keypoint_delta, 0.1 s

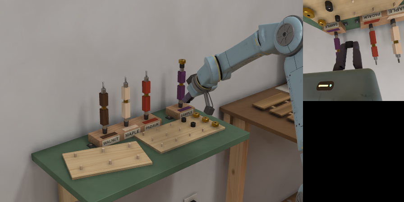R 126 587 1417, -43 75 50, -76 0 -65, 17. Base. Camera 1598, 0 39 92, 100 -1 0

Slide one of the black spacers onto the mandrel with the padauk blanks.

R465467504494500496506500506 B500500500
